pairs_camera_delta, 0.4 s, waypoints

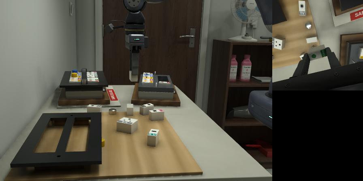R -8 -68 945, -2 97 23, -15 -23 96, 44. Base. Camera 308, 2 -97 -23

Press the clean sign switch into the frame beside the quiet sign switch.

position x=+43 y=-12 z=+62 rotation rx=-0.6 ry=+34.2 rz=+7.9 grip=-10 | base forward=+0 left=+0 turn_left=+0.0
